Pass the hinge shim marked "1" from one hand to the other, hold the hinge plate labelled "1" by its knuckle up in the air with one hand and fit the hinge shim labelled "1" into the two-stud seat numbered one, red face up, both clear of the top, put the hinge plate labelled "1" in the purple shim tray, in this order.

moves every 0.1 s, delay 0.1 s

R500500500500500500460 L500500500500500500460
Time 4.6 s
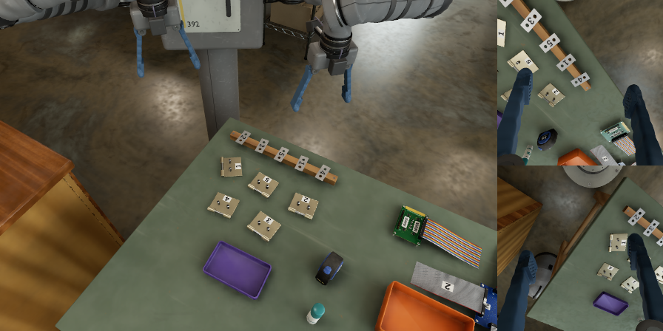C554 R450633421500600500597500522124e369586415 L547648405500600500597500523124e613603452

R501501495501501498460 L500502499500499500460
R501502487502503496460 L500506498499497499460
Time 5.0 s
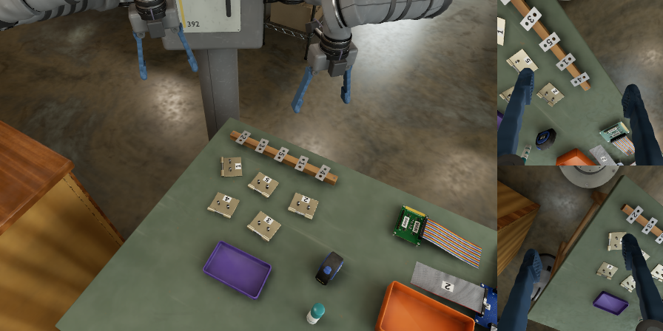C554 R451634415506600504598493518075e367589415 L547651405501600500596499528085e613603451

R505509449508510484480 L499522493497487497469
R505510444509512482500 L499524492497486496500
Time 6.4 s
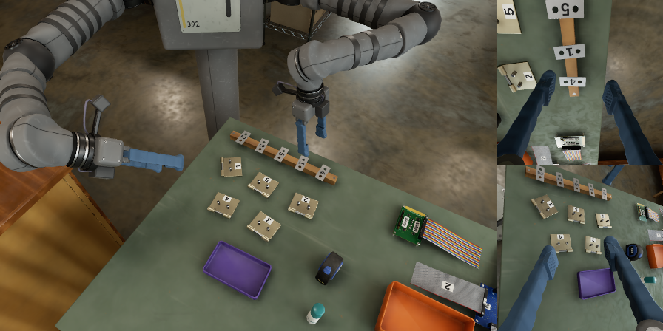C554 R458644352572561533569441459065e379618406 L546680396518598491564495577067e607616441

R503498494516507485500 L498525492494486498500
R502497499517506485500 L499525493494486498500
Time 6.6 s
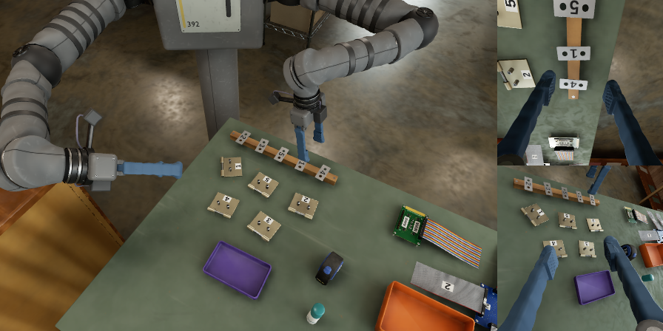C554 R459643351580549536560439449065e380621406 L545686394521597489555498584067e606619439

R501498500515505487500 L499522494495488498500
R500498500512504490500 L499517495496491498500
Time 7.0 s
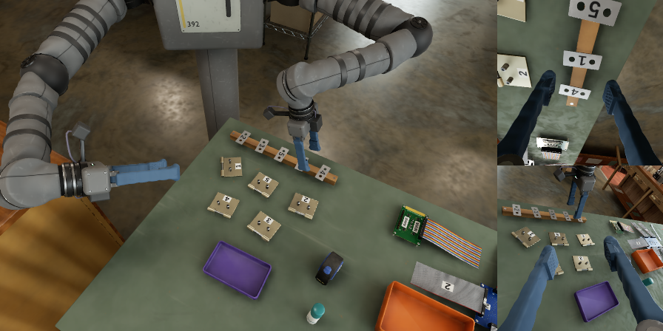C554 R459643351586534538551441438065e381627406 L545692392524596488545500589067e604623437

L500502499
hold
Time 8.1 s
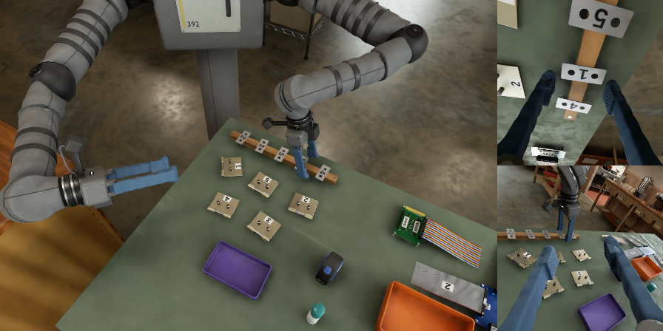C554 R459642351591512540540447425065e383633406 L545700392525596488545500589067e603627437

R500499500511501491500
R500499500508501494500
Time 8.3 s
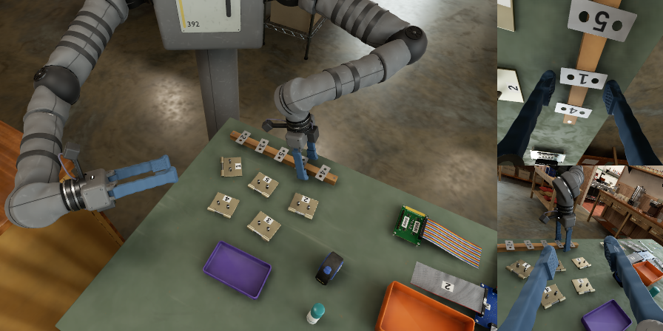C554 R459641351592505540537451421065e384636407 L545702392524596488545500589067e603627437

hold
R500500500502500498500
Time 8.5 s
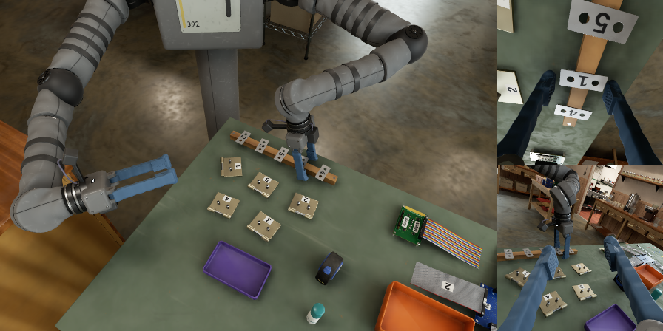C554 R459641351592501540535453419065e385637407 L545702392524596488545500589053e603627437

R500500500
hold
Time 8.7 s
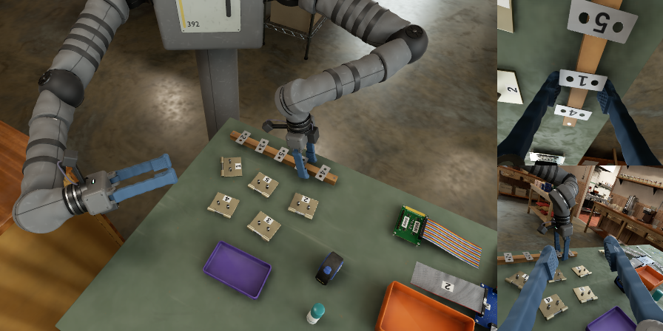C554 R459641351592500540535453419065e385637407 L545702392524596488545500589050e603627437

hold
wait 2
R500500500509500504500 L500496500
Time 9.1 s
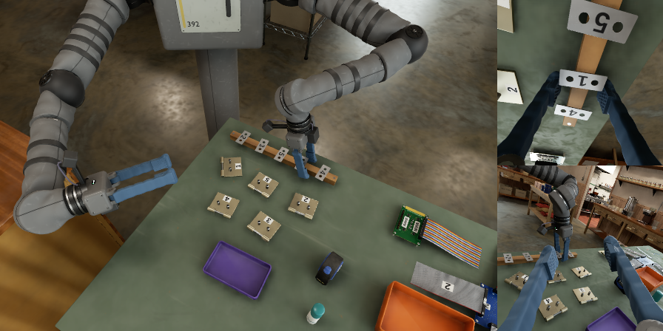C554 R459641351592500540535453419065e385637407 L545702392524596488545500589050e603627437

R500500500520500509500 L500491500
R500500500535500515500 L498483499
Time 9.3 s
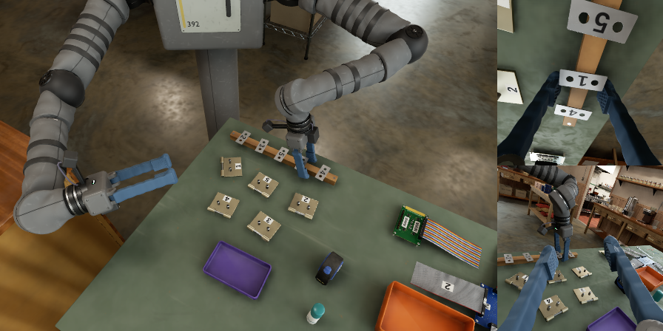C554 R459641351592500540536458417065e385637407 L545701392524596488545500589050e603626437

R500500500546500519500 L495477498499498500500
R500500500552500522500 L487473494498494499500
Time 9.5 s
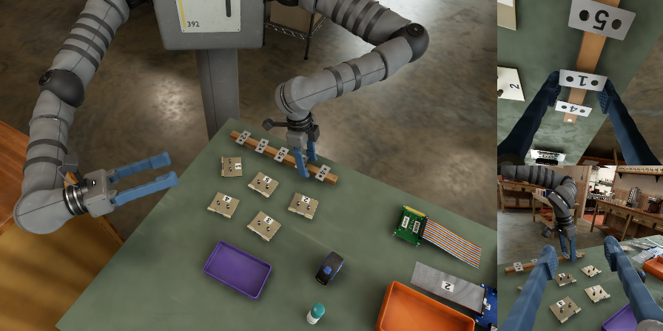C554 R459641351592500540539481410065e385637407 L545698392524596487545500589050e603624437

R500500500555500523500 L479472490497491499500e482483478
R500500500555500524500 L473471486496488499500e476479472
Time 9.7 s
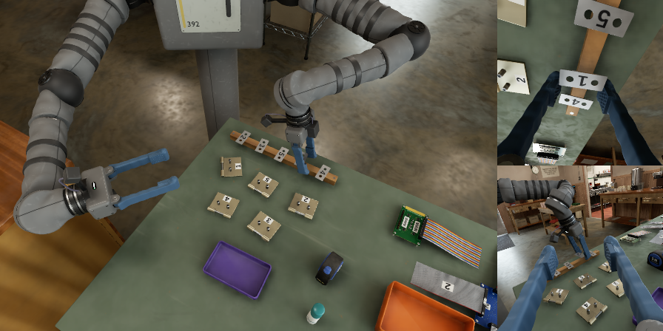C554 R459641351592499540539524411065e385636407 L541692390525596487540502592050e600622433

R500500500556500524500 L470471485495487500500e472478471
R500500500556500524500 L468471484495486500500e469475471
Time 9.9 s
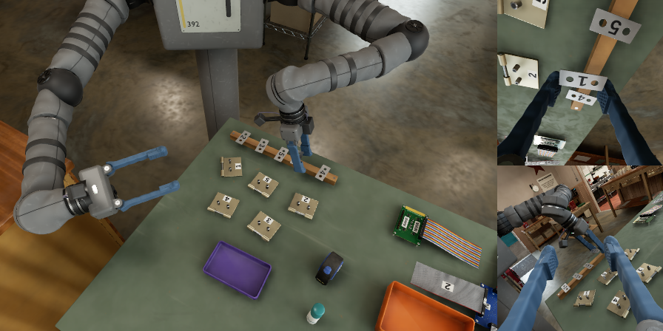C554 R459641351592500540535550420065e384636407 L537688388526596486535504594050e596618428

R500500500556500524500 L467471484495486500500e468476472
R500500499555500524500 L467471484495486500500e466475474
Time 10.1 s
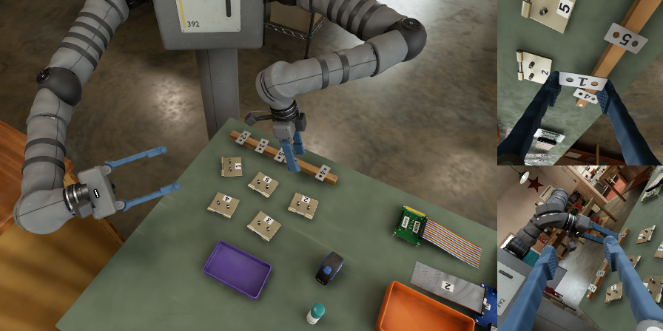C554 R459641351592500540523583449065e384635407 L530682385528595486525507597050e590613423

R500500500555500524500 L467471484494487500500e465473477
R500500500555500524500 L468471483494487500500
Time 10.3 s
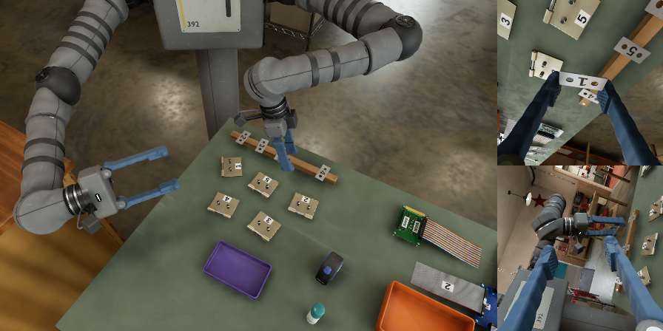C554 R459641351592500540513595471065e384634406 L526678383529595485519509598050e584609419

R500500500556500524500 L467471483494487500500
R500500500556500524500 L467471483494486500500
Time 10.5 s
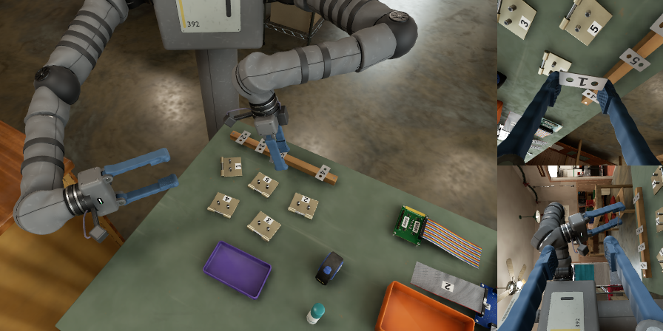C554 R459641351592500540495599512065e384633406 L519672379531594484509514599050e578605415

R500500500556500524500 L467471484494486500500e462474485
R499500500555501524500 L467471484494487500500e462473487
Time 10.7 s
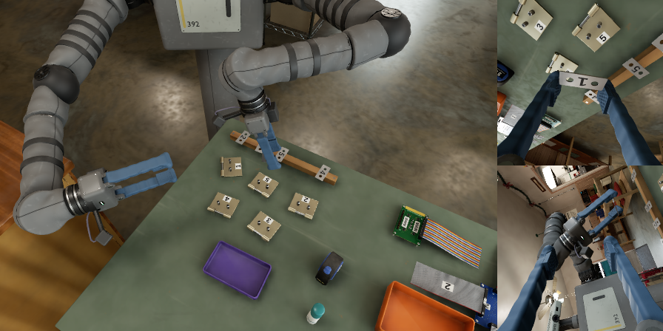C554 R459641351592500540481588544065e384632406 L513667376532593484500517599050e572601412

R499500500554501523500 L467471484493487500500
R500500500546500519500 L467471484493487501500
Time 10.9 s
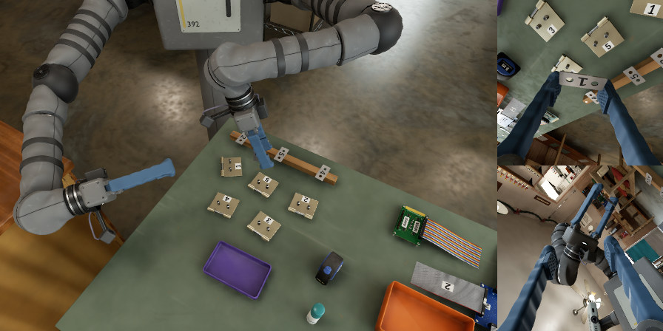C554 R459641351592500540472572564065e383632406 L509663374533593483495520598050e565596410

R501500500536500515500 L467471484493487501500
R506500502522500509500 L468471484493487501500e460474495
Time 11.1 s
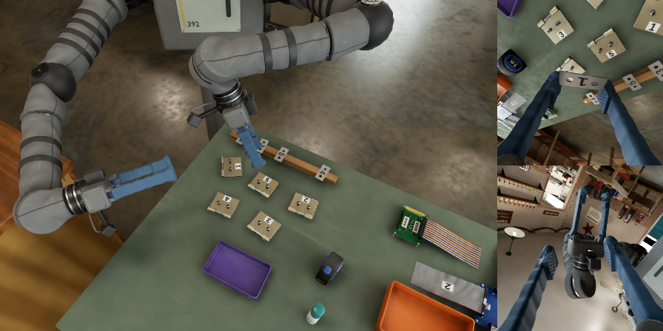C554 R459641351592500540465548581065e383631406 L503658371534592482487524596050e558593408

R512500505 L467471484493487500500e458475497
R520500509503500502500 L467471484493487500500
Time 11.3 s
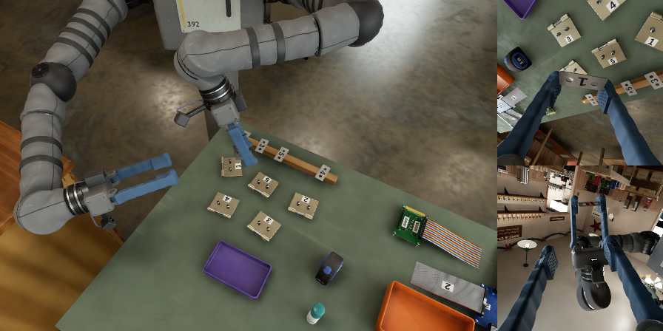C554 R460641351592500540463536586065e382631406 L498653368536592482479527594050e551588408

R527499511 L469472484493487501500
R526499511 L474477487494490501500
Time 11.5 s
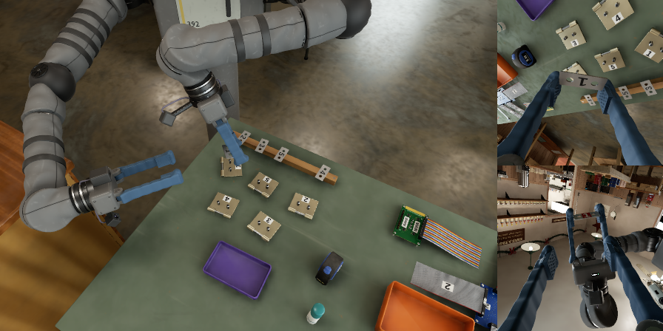C554 R464641353592500540463534586065e381632407 L492648365537591481471531591050e544585408

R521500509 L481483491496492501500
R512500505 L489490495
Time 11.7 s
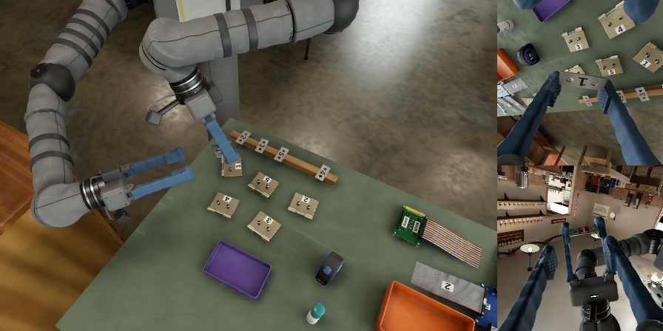C554 R469641355592500540462534586065e381633407 L487644363538590480466533588050e539583408

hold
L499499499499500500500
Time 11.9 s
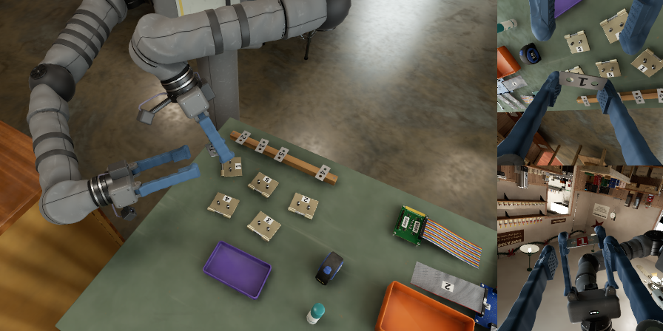C554 R471641356592500540462534586065e381633407 L486642362538590481463534586050e537583408

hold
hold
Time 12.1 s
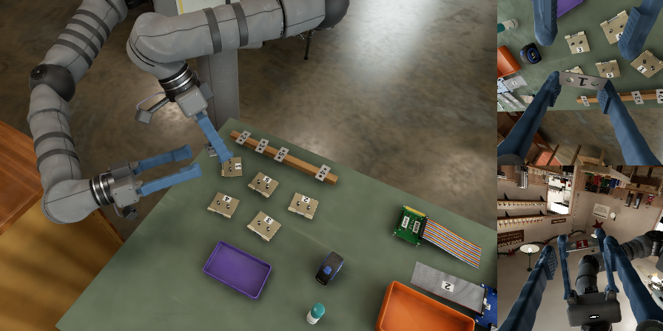C554 R471641356592500540463534586065e381633407 L486642362538590480463535586050e537583408

L500500500
R502500501500501502500
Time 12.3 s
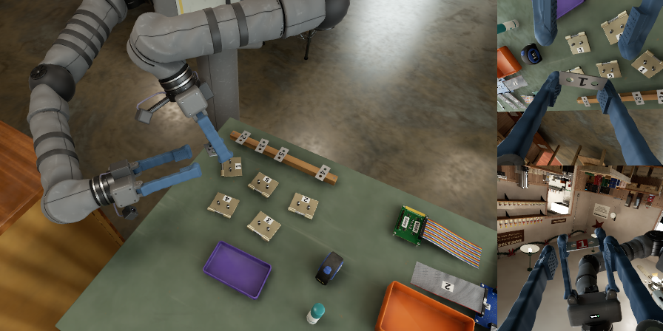C554 R471641356592500540463534586065e381633407 L486642362538590480463535586050e537583408

R505499503498502504500
R509498506496504508500
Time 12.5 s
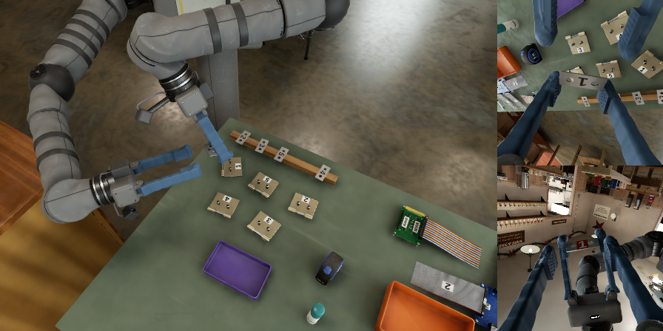C554 R472641356592502539463534586065e380633408 L486642362538590480463535586050e537583408

R513497508494505511500
R515498509495506511500
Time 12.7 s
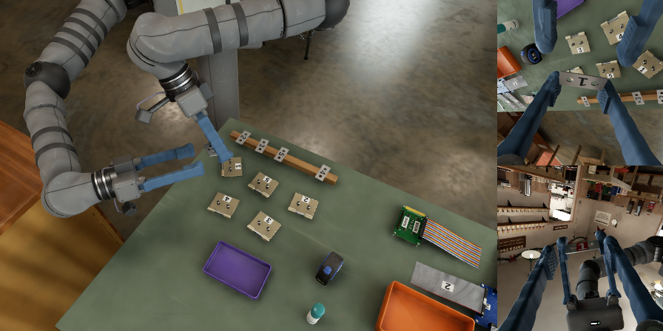C554 R474641358593511535463535586065e376631409 L486642362538590480463535586050e537583408

R515499508496504508500
R513500506498503505500
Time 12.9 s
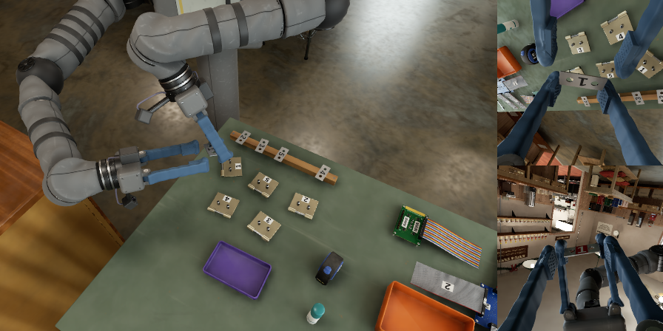C554 R477640359593516533464535586065e373629410 L486642362538590480463535586050e537583408

R510501504
R507501503
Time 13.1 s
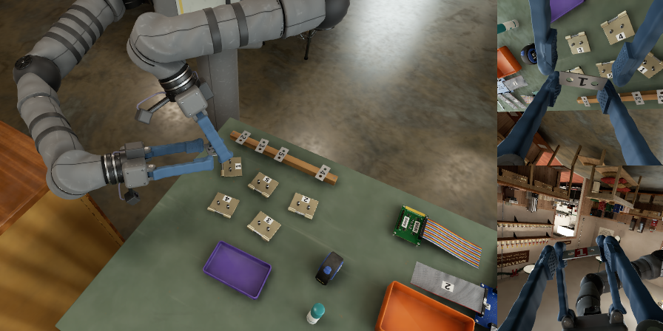C554 R478641360593517532464535587065e373629410 L486642362538590480463535586050e537583408

hold
hold
